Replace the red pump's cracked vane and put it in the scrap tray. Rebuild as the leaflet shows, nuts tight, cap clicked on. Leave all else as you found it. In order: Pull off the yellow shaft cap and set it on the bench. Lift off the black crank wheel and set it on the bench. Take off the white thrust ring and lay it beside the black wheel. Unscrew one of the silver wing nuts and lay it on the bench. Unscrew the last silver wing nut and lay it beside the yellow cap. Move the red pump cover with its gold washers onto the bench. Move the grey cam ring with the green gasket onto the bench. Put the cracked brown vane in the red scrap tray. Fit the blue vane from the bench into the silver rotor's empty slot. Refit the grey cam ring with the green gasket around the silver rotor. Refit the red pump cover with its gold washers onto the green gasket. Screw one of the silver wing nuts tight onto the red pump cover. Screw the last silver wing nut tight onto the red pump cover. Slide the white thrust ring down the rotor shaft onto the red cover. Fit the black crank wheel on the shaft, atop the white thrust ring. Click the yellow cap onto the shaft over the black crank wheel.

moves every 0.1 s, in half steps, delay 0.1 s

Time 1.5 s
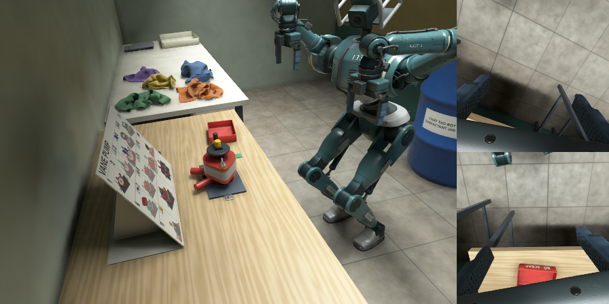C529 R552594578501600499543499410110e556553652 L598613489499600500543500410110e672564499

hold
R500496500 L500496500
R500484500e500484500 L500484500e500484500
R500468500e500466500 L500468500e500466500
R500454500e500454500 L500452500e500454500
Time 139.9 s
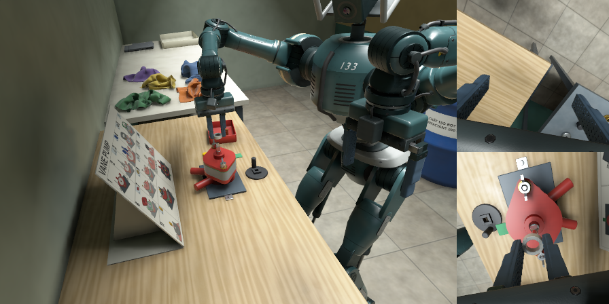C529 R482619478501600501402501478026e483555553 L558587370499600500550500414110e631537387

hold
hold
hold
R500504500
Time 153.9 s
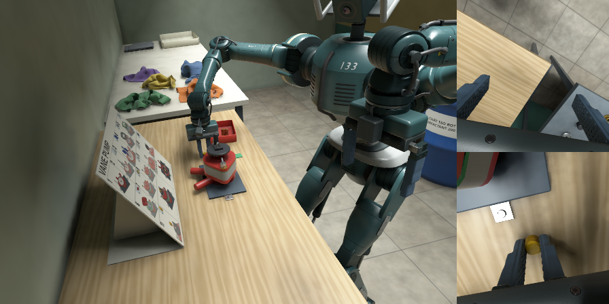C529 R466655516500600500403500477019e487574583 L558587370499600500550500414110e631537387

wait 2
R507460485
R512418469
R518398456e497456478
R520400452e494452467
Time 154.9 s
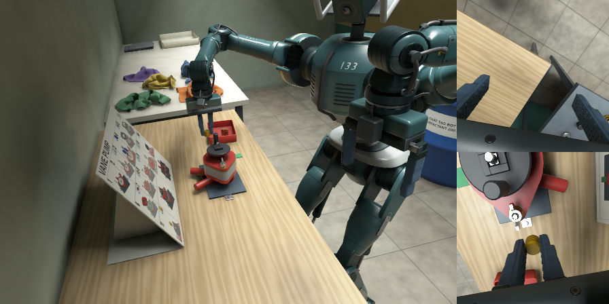C529 R473620499500600500403500477019e486559573 L558586370499600500550500414110e631537387

R529412433e499450437
R531426426e502452430
R531476426
R529530433
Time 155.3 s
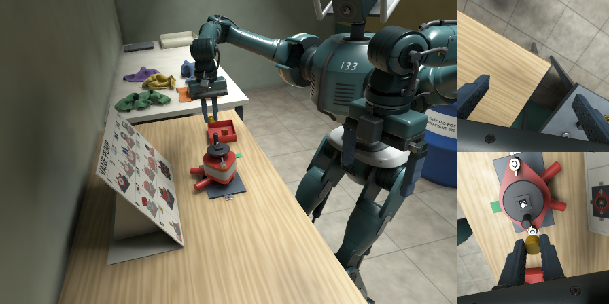C529 R480606484500600500403500478019e486551559 L558587370499600500550500414110e631537387

R517566458
R507572483
R502550496
hold
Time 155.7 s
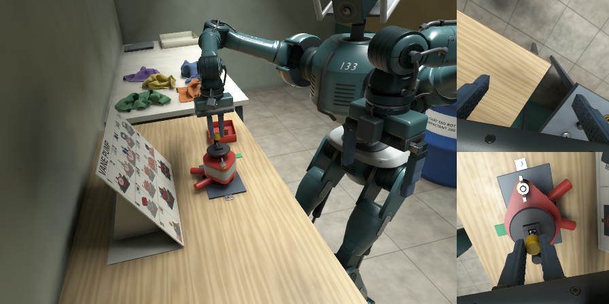C529 R482619478500600500403500478019e483555553 L558586370499600500550500414110e631537387

R500502500
hold
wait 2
R500504500
R500508500
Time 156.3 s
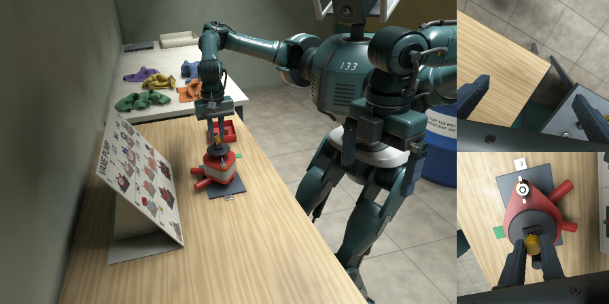C529 R482619478500600500403500478019e483555553 L558587370499600500550500414110e631537387

R500510500
R500510500
R500512500
R500516500
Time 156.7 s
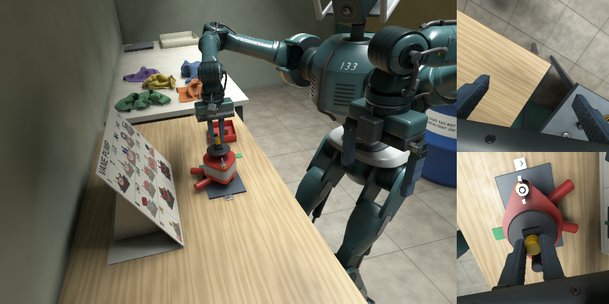C529 R482621478500600500403500478019e483556553 L558586370499600500550500414110e631537387

R500520500
R500512500
R500514500
R500518500
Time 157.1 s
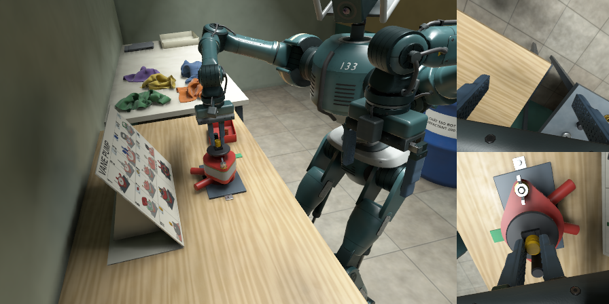C529 R482623478500600500403500478019e483557553 L558586371499600500550500414110e631537387

R500522500
R500526500
R500530500
hold
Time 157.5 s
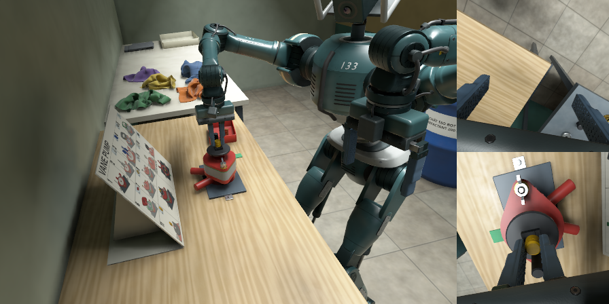C529 R482623478499600499402499478019e483557553 L558586371499600500550500414110e631537387

R500530500
hold
hold
hold
R500510500e501496494
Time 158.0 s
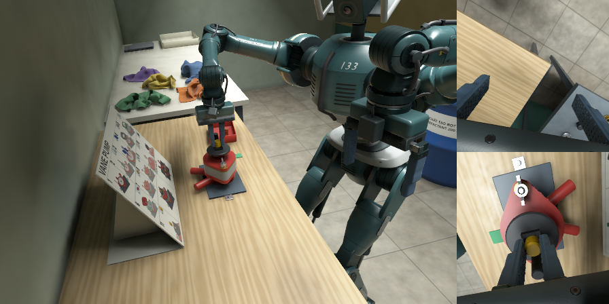C529 R482624478499600499403499478019e482558553 L558586371499600500550500414110e631538387

R500496500
R500492500
hold
hold
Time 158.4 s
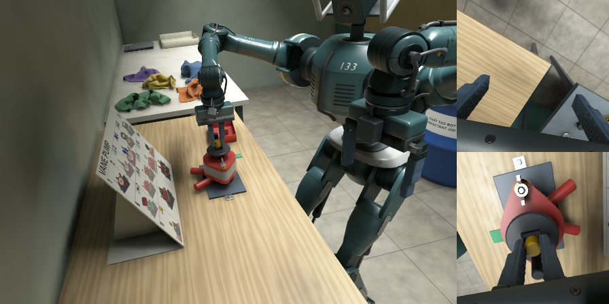C529 R482623478500600500403500478019e483557553 L558587370499600500550500414110e631537387

hold
hold
R500500500
R500502500500500500514
hold
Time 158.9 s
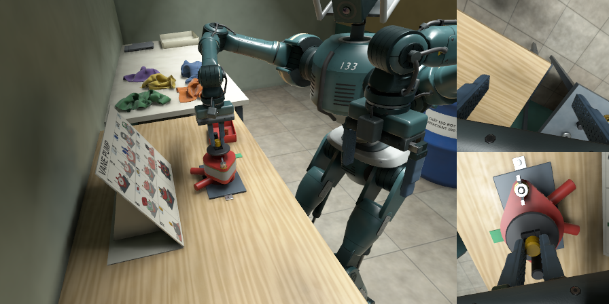C529 R482624478500600500403500478021e483557553 L558586370499600500550500414110e631537387

R502500499
hold
R502496499
R501460492
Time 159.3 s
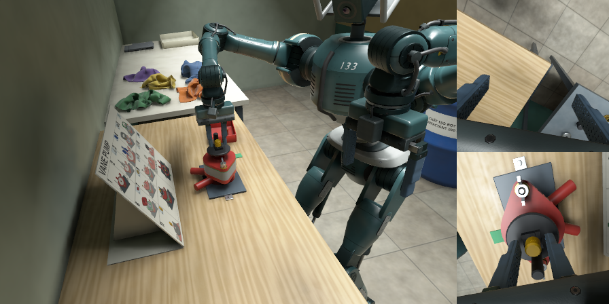C529 R482623478500600500403500478033e483556553 L558587370499600500550500414110e631537387

R504422478500500500527
R509408457
R513416439
R515436431
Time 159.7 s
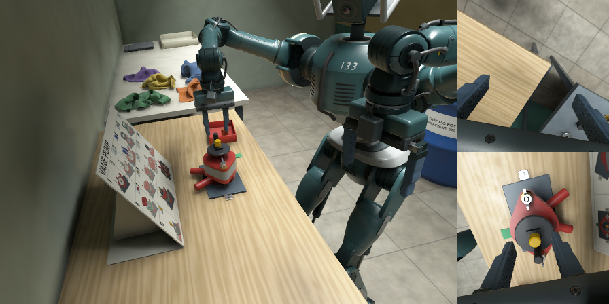C529 R484606470500600500403500478055e485550545 L558586370499600500550500414110e631537387

R515456435e518474436
R511476460
R504492485
hold
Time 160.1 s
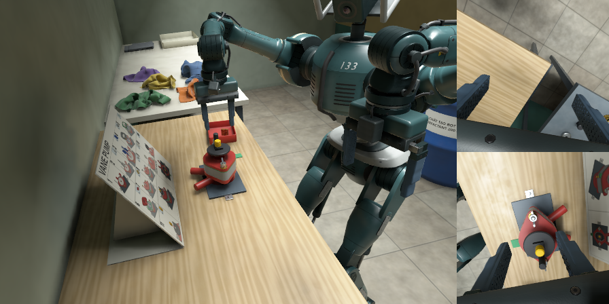C529 R486600461501600500403501478060e488546536 L558587370499600500550500414110e631537387

hold
R500500500
hold
hold
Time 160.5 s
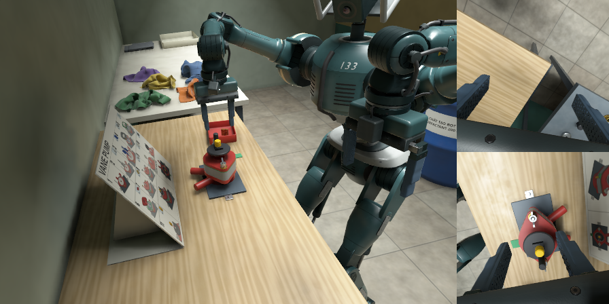C529 R486600461501600500403501478060e488546536 L558587370499600500550500414110e631537387

hold
hold
hold
hold
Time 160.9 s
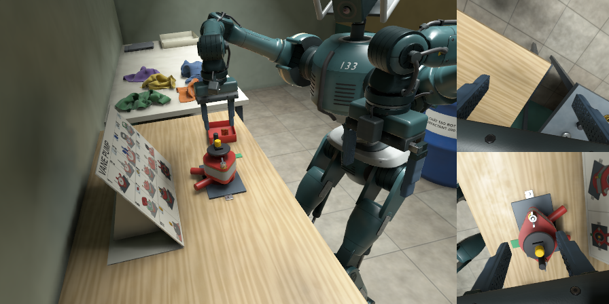C529 R486600461501600500403500478060e488546537 L558587370499600500550500414110e631537387

done
